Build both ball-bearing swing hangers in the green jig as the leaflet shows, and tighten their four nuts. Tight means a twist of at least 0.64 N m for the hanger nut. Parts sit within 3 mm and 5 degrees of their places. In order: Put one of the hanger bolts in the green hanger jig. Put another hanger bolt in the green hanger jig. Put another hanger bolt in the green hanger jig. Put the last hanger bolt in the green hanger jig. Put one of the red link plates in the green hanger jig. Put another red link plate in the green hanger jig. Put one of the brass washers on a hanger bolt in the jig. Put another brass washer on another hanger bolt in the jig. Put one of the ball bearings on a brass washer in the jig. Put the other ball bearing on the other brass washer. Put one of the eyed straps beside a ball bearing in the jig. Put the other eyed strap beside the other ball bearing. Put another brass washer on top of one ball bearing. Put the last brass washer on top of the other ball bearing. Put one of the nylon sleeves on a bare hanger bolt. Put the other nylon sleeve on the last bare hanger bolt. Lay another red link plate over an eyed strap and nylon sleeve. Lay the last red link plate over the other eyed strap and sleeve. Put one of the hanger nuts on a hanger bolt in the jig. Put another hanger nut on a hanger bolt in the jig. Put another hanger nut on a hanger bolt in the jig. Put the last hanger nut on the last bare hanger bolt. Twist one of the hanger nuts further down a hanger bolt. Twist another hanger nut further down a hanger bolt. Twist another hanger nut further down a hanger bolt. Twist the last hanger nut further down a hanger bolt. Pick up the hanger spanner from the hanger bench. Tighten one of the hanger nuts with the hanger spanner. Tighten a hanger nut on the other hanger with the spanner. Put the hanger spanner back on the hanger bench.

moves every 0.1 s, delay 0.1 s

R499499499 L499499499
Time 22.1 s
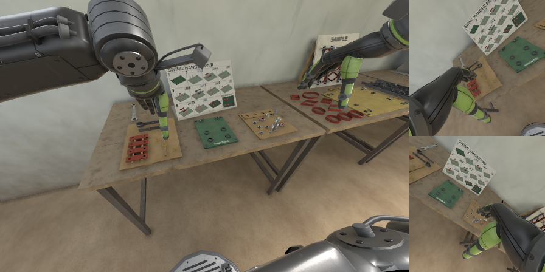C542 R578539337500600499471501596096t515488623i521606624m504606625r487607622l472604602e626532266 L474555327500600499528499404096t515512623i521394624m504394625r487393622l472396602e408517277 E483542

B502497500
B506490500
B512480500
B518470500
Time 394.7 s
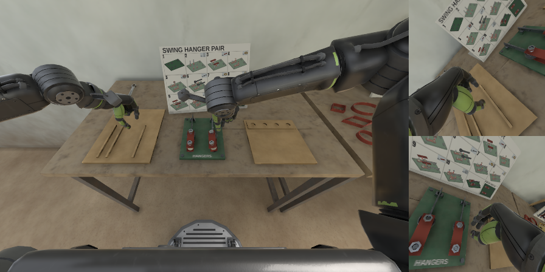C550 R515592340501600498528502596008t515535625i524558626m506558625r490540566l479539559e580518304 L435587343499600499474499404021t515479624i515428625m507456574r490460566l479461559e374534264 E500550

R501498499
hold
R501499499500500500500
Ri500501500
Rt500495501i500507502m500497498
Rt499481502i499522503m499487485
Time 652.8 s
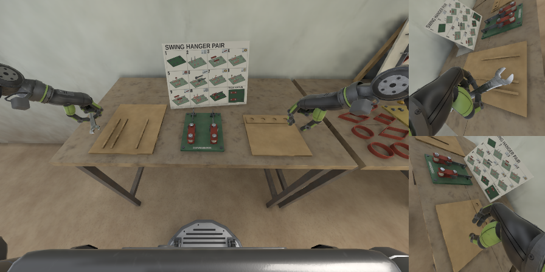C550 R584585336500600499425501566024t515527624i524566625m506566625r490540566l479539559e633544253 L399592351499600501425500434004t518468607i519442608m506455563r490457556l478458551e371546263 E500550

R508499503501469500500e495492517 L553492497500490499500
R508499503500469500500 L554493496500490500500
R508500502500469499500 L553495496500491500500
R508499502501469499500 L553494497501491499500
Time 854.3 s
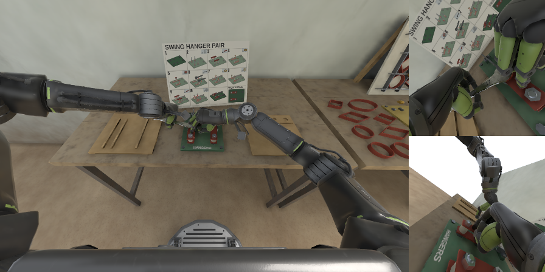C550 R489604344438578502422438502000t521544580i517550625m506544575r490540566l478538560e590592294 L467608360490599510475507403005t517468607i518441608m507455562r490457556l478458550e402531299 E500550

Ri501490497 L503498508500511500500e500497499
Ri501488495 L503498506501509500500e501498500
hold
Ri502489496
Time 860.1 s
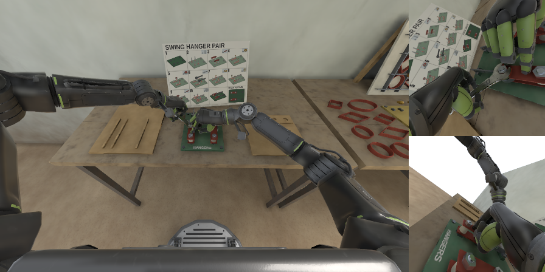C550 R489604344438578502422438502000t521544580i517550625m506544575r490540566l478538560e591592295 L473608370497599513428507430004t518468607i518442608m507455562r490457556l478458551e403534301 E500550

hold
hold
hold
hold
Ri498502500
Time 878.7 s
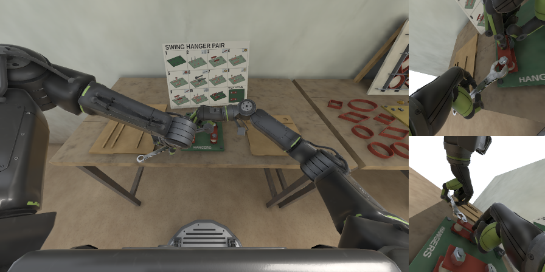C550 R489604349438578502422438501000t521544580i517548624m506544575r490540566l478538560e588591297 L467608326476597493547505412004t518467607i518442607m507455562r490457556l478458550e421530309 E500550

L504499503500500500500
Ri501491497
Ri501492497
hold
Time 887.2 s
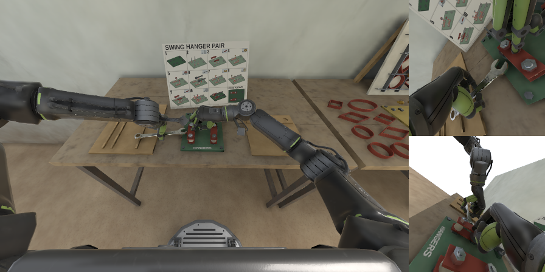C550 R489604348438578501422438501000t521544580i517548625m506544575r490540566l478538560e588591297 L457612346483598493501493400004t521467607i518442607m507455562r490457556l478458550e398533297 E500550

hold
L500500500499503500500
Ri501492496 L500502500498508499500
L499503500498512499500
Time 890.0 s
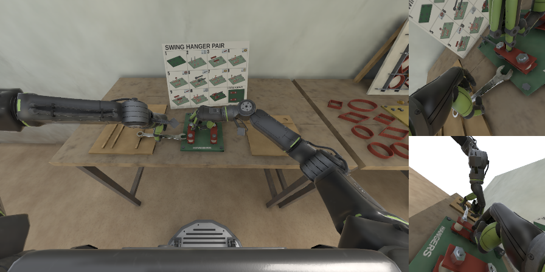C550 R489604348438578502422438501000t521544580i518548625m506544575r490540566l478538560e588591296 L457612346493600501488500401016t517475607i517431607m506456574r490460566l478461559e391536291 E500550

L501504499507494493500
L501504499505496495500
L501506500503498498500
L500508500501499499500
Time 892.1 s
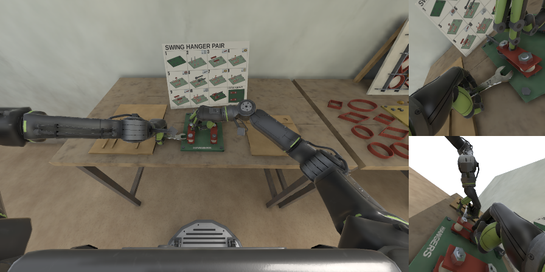C550 R489604348438578502422438501000t521544580i517548625m506544575r490540566l478538560e588591297 L457617346500600509495509401007t517470606i518439608m506456574r490460566l478461559e389543290 E500550

Lt500497499i500504498
Lt501488495i502512493m500500497r500500498l501499498
Lt503480489i505519487r500500497
Lt503478487i505521485m500500497l501500497
Lt503477487i505522486m500500497r500500497l500500497
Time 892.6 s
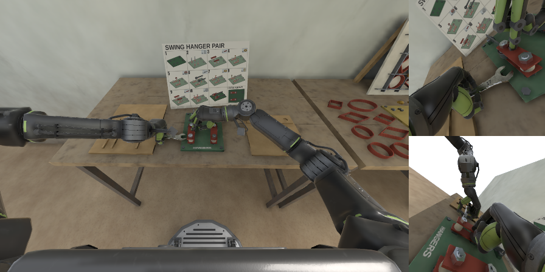C550 R489604348438578501422438501000t521544580i517547624m506544575r490540566l478538560e588591297 L457617346500600509495509401000t518461603i520449603m506456570r490460563l479461557e389543290 E500550

Lt502483491i503514493m500500497r500500497
Li503514491m500500497l500500498
Lt502482489i503515490m500500497r500500497l501499498
Ri502489496 Lt503480487i504517488m500500497l501499498
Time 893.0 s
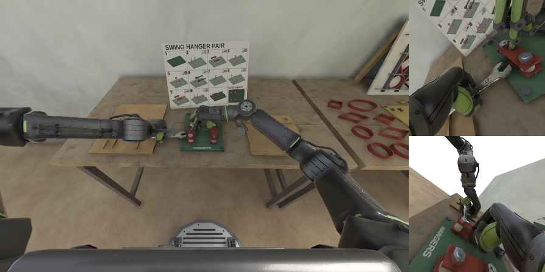C550 R489604348438578502422438501000t521544580i517547624m506544575r490540566l478538560e588591297 L457617346500600509495509401000t518460604i520449605m506456567r491460560l479460554e389543290 E500550

Lt503480486i504518487m500500497r500499497l500499498
Lt503479485i504519486m500500497l500500498
Li504520485m500499498l500499498
Ri501491496 Lt504478484i505520484r499499498
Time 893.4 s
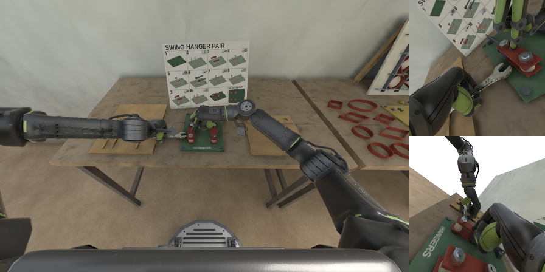C550 R489604348438578502422438501000t521544580i518546624m506544575r490540566l478538560e588591297 L457617346500600509495509401000t518459606i520450607m506455563r491459557l479459552e389543290 E500550

L501498500m500499499l500499499
Lt503478484i504518485r499499499
L501499500r500499500
hold
Ri501492497 Lm500500501
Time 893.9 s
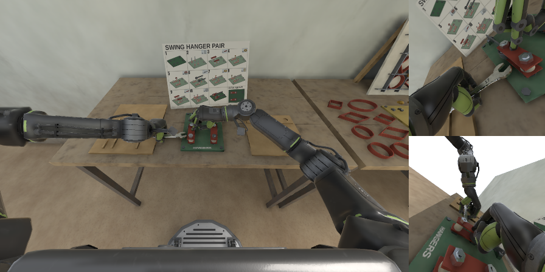C550 R489604348438578502422438501000t521544580i518546624m506544575r490540566l478538560e588591297 L458617346500600509495509401000t518459606i520450607m506455563r490458556l478458551e389543291 E500550

Lt503482487i504515488m500501501r500500501l500500501
Lt501494495i501502495m500500502r500501502l501501503
Ri501492497 Lt499509500i498486500m500503506r500502507l501503505
Ri501493497 Lt499514499i497481501m500501506r500501505l500502504
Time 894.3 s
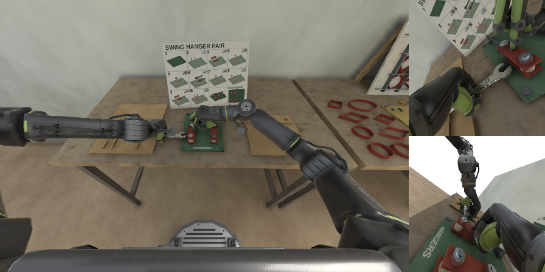C550 R489604348438578502422438501000t521544580i517546624m506544575r490540566l478538560e588591297 L457617346500600509495509401000t518459605i520447606m506456565r490459559l479460554e389543291 E500550

Lt499516501l500501503
Lt500513501m500499506r500500502l500500502
Lt500509501m500500505r500500502
Ri501494497 Li500499500l500500502
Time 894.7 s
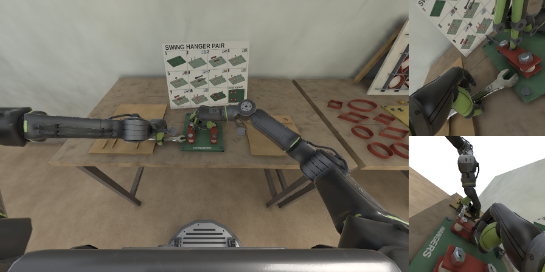C550 R489604348438578502422438501000t521544580i517546624m506544575r490540566l478538560e588591297 L458617346500600509495509401017t517476606i517431608m506456572r490459563l479461557e389543291 E500550

Lr500500502
Lr500500502l500500502
Lt500498500
L500498499
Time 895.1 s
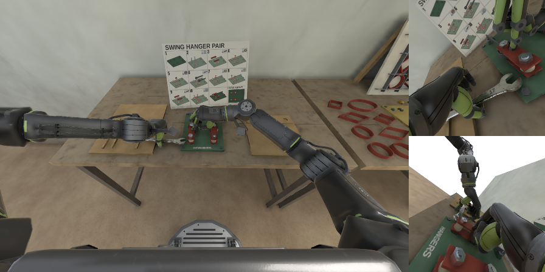C550 R489604348438578502422438501000t521544580i517546624m506544575r490540566l478538560e588591297 L458617346500600509495509401021t517480607i517430608m506457574r490459565l478461559e389543291 E500550

Lt500497500
L501498500t500497499
Lt499497499
Ri500495498 Lt499497499
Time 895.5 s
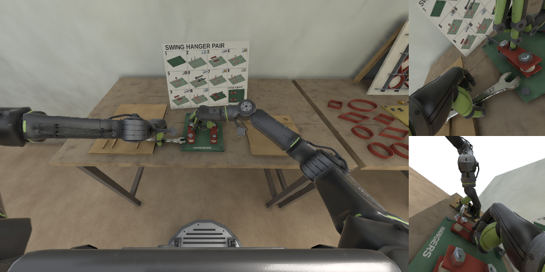C550 R489604348438578502422438501000t521544580i517546624m506544575r490540566l478538560e588591297 L458617346500600509495509401019t517477607i517430608m506457574r490459566l478461559e389542290 E500550

hold
Ri500496498 Lt500498499
Ri500497498
hold
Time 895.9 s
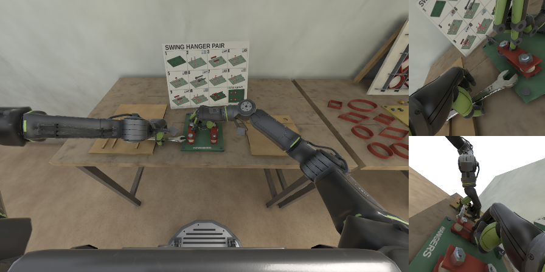C550 R489604348438578502422438501000t521544580i517547624m506544575r490540566l478538560e588591297 L458616346500600509495509401016t516475606i517430608m506457574r490459566l478461559e389542290 E500550

Ri499498499
hold
Ri499499499 L500500503
Ri499499499 L500500508t501500500
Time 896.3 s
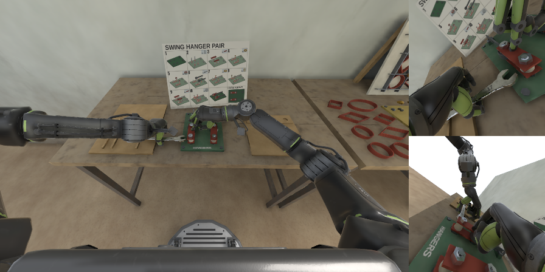C550 R489604348438578502422438501000t521544580i517547624m506544575r490540566l478538560e588591297 L457617347500600509495509401016t517475606i517430608m506457574r490459566l478461559e389543291 E500550

Ri499500499 L500502510
Ri498500500 L501503509t500503501i499498500
Ri498501500 L501503505t498510502i499492500e503498503
Lt498512502
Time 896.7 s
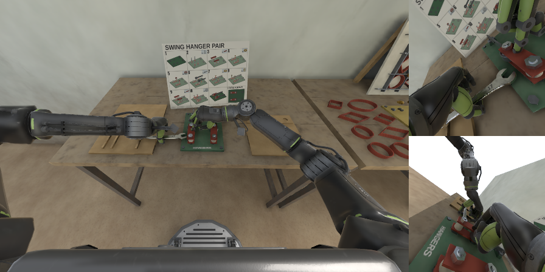C550 R489604348438578501422438501000t521544580i517550625m506544575r490540566l478538560e588591296 L458618350500600509494509401020t517478607i517428608m506457574r490459566l478461559e390543292 E500550

Ri499498499 Lt498510500
Ri499499499
Ri499498499 Lt500499499
Lt501497499
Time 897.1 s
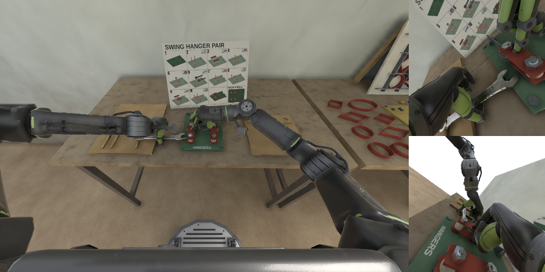C550 R489604348438578501422438501000t521544580i517549625m506544575r490540566l478538560e588591297 L458618350500600509495509401032t515486608i516422608m506457574r490459566l478461559e390542292 E500550

L500499498
Ri499499499 L500499496t501498499
L500499494
Ri499500499 L500499493t500499500
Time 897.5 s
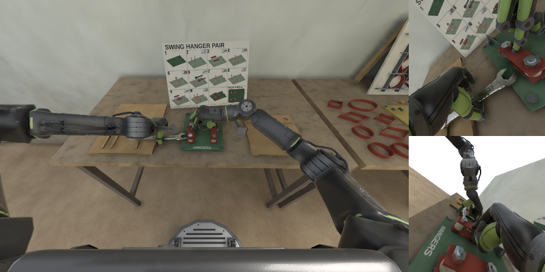C550 R489604348438578501422438501000t521544580i517549625m506544575r490540566l478538560e588591297 L458618349500600509495509401029t516484607i516422608m506457574r490459566l478461559e390542292 E500550

L500500495
L500500498
Ri498500499
Ri498501499
hold
Lt500499500i500503500
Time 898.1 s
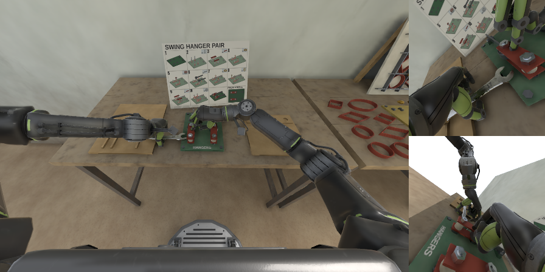C550 R489604348438578501422438501000t521544580i517550625m506544575r490540566l478538560e588591297 L457618348500600509495509401028t516483607i516422608m506457574r490459566l478461559e389542291 E500550

Ri498501500 L500499496t501494500i501505500
L500498491i501505500
Ri498501500 L500497491499497500500i501505500
L499497494498493500500i500505500
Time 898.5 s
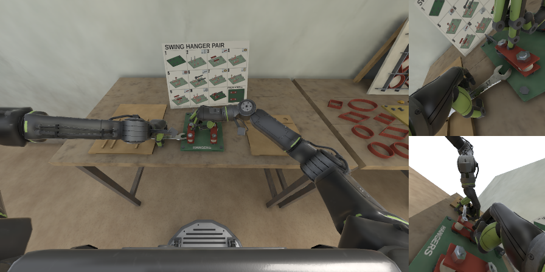C550 R489604348438578501422438501000t521544580i517550625m506544575r490540566l478538560e588591297 L457617345500600508496508400020t517478607i517428608m506457574r490459566l478461559e389542291 E500550

L500497496498491500500
L500497496498491500500t499503499i500501499
L500498497498493500500t500495498i501508497m500500499r500500499l501500499
L500498499t500498500i500501500m500500501r500501500l501500500
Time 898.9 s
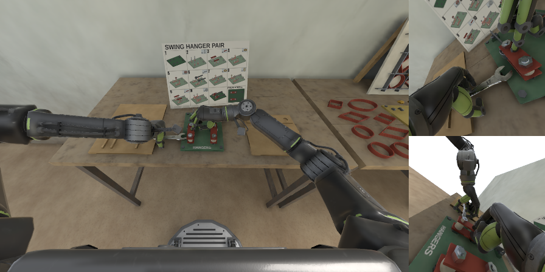C550 R489604348438578501422438501000t521544580i517551625m506544575r490540566l478538560e588591297 L457616343499600506509506401018t516478606i517432607m506457574r490459566l478461559e390542293 E500550

Lt501494498i501506498m500500499r500500499l500500499
Lt500500501i499496501m500500501r500500501l500500501
hold
hold
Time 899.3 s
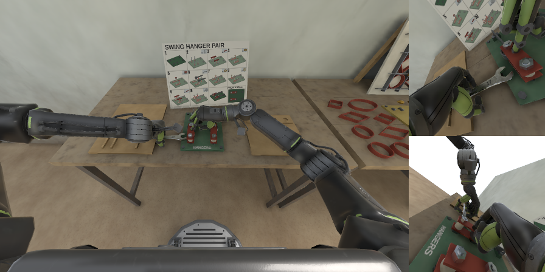C550 R489604348438578501422438501000t521544580i517550625m506544575r490540566l478538560e588591297 L457616343499600505509505401015t517474606i517432607m506457574r490459566l479461560e391542293 E500550

hold
L499500500
hold
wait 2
L500500500500503500500
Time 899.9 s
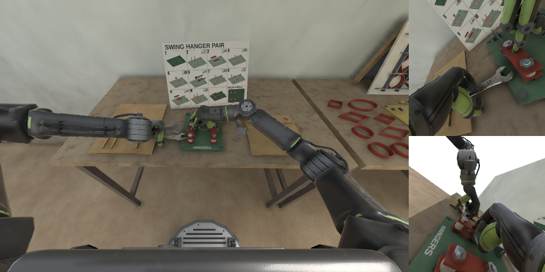C550 R489604348438578501422438501000t521544580i517551625m506544575r490540566l478538560e588591297 L457616343499600505509505401016t517475607i517431607m506457574r490459566l479461560e391542293 E500550

L500500500500506500500t501495500i501505501
hold
L499500500i501505500
Li500506500
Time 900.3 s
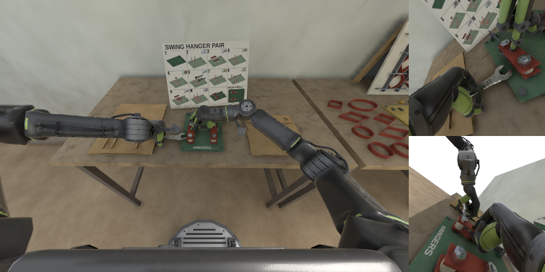C550 R489604348438578501422438501000t521544580i517551625m506544575r490540566l478538560e588591297 L457616343499600505504505400009t518470607i518436608m506457574r490459566l479461560e390542292 E500550

Ri499500499 Lt500499500i500506500
Lt500499500i500500499
Li500501499
Lt501493496i502509495m500500498r500500498l500500499
Lt502484491i504518490m500500497r500500497l500500497
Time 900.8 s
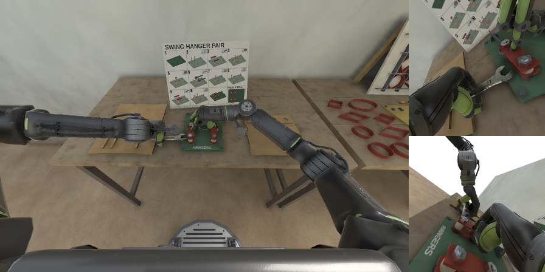C550 R489604348438578501422438501000t521544580i517550625m506544575r490540566l478538560e588591297 L457616343499600505504505400006t518469607i518439607m506457574r490459566l479461560e390542292 E500550

Lt503478487i505522486m500500497l501500497
Lm500500497r500500497
Lt503477487i505521486m500500497r500500497l501499497
Lm500500497
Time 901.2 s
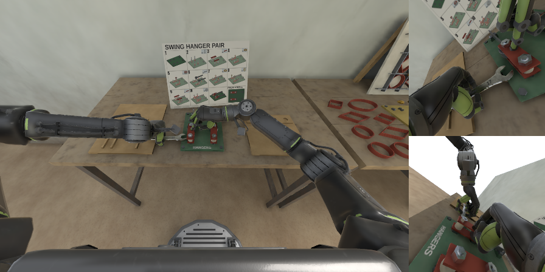C550 R489604348438578501422438501000t521544580i517550625m506544575r490540566l478538560e588591297 L457616343499600505504505400003t518467606i518441607m507457570r490459562l479460556e390542292 E500550

Ri499501500 Lt502478487m500500497r500500497
Lm500500497r500500497l500500498
hold
Lm500500497r500499497l500500498
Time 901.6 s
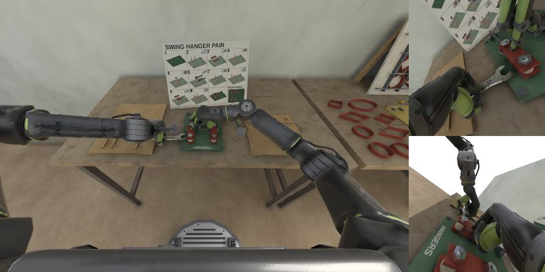C550 R489604348438578501422438501000t521544580i517550625m506544575r490540566l478538560e588591297 L457616343499600505504505400003t518467606i518441607m507457566r490460559l479460553e390542292 E500550

hold
hold
L500496500t502480488i505521487m500499498r499499499l500499499e501494500
L500491500t502483490i504518489r499499499
L500485500t501486492i503516491l500499499
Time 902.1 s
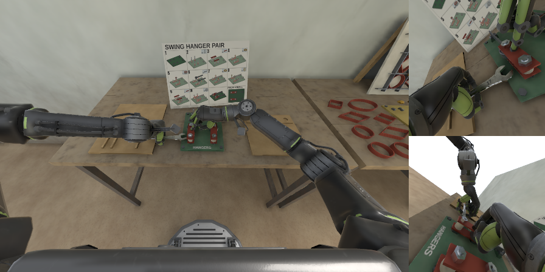C550 R489604348438578501422438501000t521544580i517550625m506544575r490540566l478538560e588591297 L457615343499600505504505400003t518467606i518441608m507456563r490458557l479459552e390540291 E500550

L500480500t501487493i503515491m500499499r500499499l500499499
Ri498502500 L500477499t501489494i503514492
L500478499i502513492
L500485500t501490495i502513493
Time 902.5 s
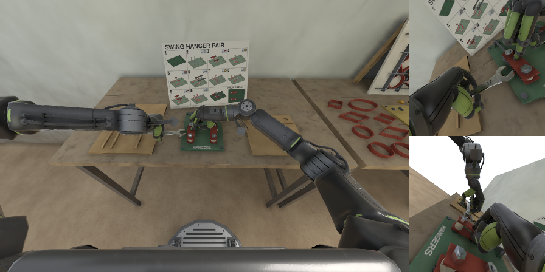C550 R489604348438578501422438501000t521544580i517550625m506544575r490540566l478538560e588591297 L457606343499600506504506400004t518467606i519441608m507455562r490457556l478458551e389536289 E500550

Lt500490495i502512493
Lt501491495
hold
L500499499
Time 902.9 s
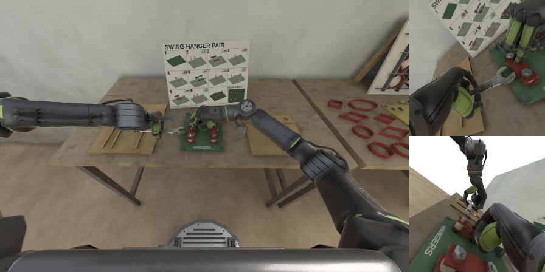C550 R489604348438578501422438501000t521544580i517551625m506544575r490540566l478538560e588591297 L457605343499600505504505400004t517467607i519441608m507455562r490457556l478458551e389536289 E500550

L501500495499495499500i501511494
L502501490499490499500
L504501483500483499500t502491496e513495512
L507501477500477500500
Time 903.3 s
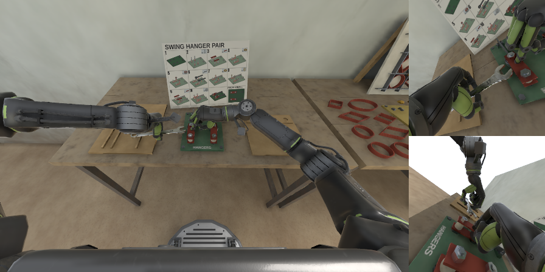C550 R489604348438578501422438501000t521544580i517551625m506544575r490540566l478538560e588591296 L458605339500600505519505402004t518467607i518441608m507455562r490457556l478458551e391535292 E500550

L510501473500473500500
L512501472499472500500
Ri499501500 L512501474499474501500
L511501479500477501500e533500521
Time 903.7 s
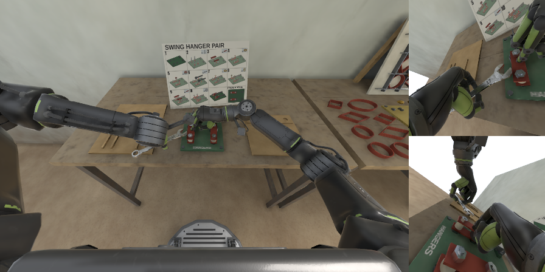C550 R489604348438578501422438501000t521544580i517551625m506544575r490540566l478538560e588591297 L463606328498600504556505417005t519468607i518441608m507455562r490457556l478458551e404536302 E500550

L509502484500482500500e528496515
L506502489499488500500e521492509
L502501494499494500500e512493504
hold
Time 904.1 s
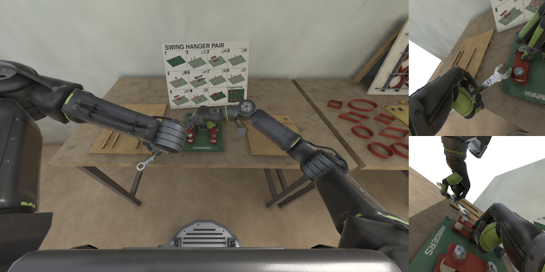C550 R489605348438578501422438501000t521544580i517551625m506544575r490540566l478538560e588591296 L465607322497600504571505429005t519468607i518441608m507455562r490457556l478458551e413534307 E500550

hold
hold
hold
hold
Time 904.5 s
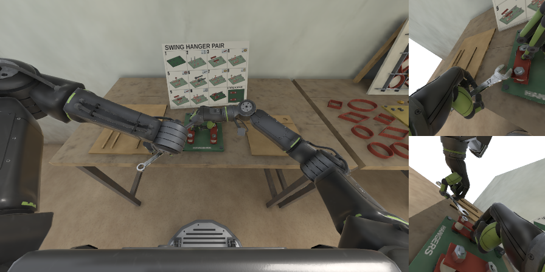C550 R489605348438578501422438501000t521544580i517551625m506544575r490540566l478538560e588591296 L465607322497600503571505429005t519468607i518441608m507455562r490457556l478458551e413534307 E500550

L500499500500503500500t499491495
L500500500500505500500
Ri499500499 L499500499500506500500
L499499499501506500500
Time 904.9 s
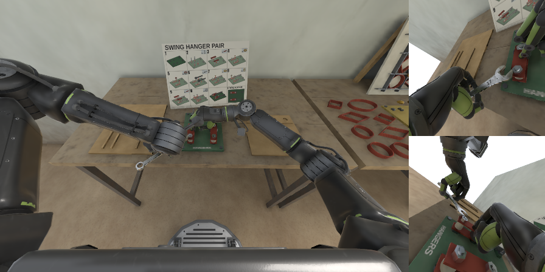C550 R489605348438578501422438501000t521544580i517551625m506544575r490540566l478538560e588591296 L466607322497600504566504425005t518468607i518441608m507455562r490457556l478458551e412534306 E500550

L499499500501506500500
L499500500500506499500
L499500500500506499500
L499500499500506500500
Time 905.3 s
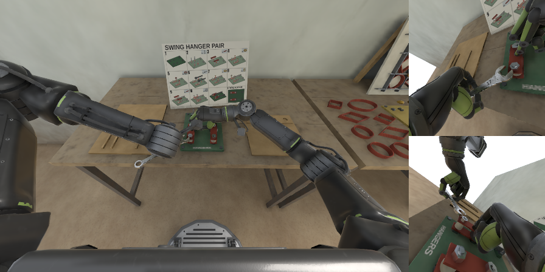C550 R489605348438578501422438501000t521544580i517551625m506544575r490540566l478538560e588591296 L466608322498600504558505419005t518468607i518441608m507455562r490457556l478458551e410534305 E500550

L499500499500506500500
L500499500501505500500
L501499502501503500500
L502500504
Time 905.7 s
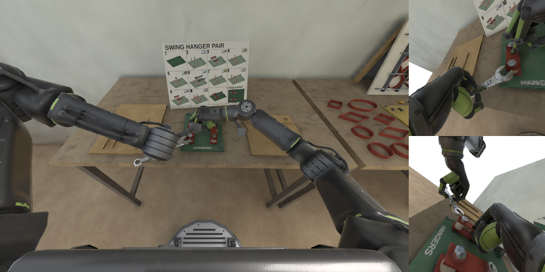C550 R489605348438578501422438501000t521544580i517551625m506544575r490540566l478538560e588591296 L466608323498600505553505415005t518468607i518441608m507455562r490457556l478458551e409534304 E500550

hold
L500500501
hold
Lt501492496i502512493
Lt501489495i503514492m500500501
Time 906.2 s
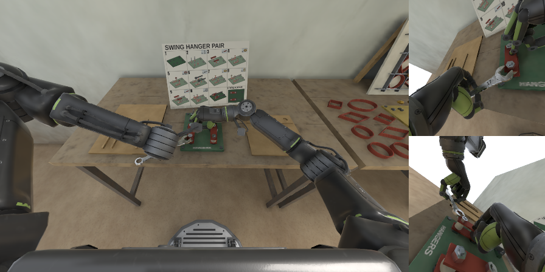C550 R489605348438578501422438501000t521544580i517551625m506544575r490540566l478538560e588591296 L466608323498600505553505415005t518468607i518441608m507455562r490457556l478458551e409534305 E500550

L500499499499499500500t502482490i504520486r500500501l500500501
L500499499499498500500t503478487i506522483
L500499500499497501500t503476486i506523483
L500499500499497501500r500499499l500500499
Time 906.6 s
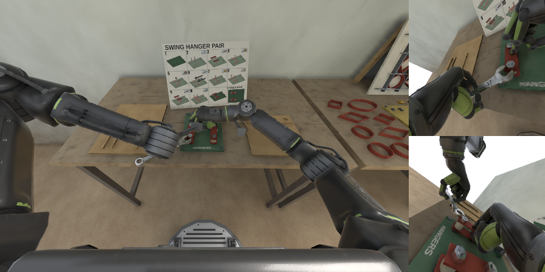C550 R489605348438578501422438501000t521544580i517550625m506544575r490540566l478538560e588591296 L466608323498600504555505417004t518468607i518442607m507455563r490457557l478458552e410534305 E500550

Ri499501500
hold
hold
L499499500501499500500
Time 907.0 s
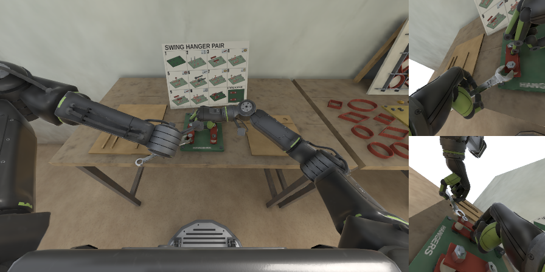C550 R489605348438578501422438501000t521544580i517551625m506544575r490540566l478538560e588591296 L466608323497600503556504418004t518468607i518442607m507455563r490457556l478458551e410534305 E500550

L498499501
L499499501500499500500
L501499502
hold
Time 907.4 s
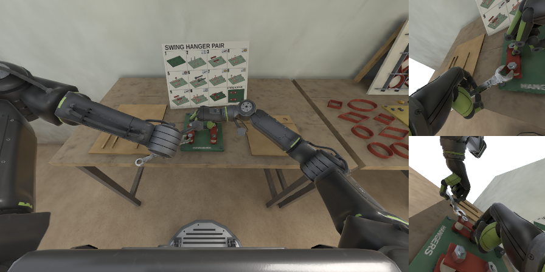C550 R489605348438578501422438501000t521544580i517551625m506544575r490540566l478538560e588591296 L466608324497600504558505418004t518468607i518442607m507455563r490457556l478458551e411534306 E500550

hold
hold
L501500499
L502500499
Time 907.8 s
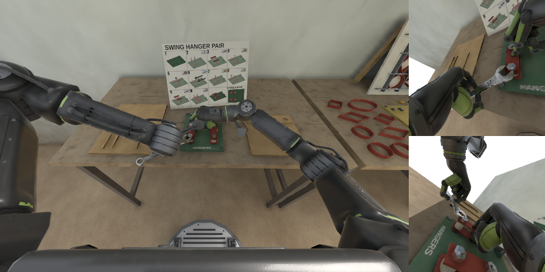C550 R489605348438578501422438501000t521544580i517551625m506544575r490540566l478538560e588591296 L467608324497600504558505418004t518468607i518442607m507455563r490457556l478458551e411534306 E500550

L502499499500499500500
L502499498500498500500
L504499496500496500500e510498504
L505499495500492500500e514500506
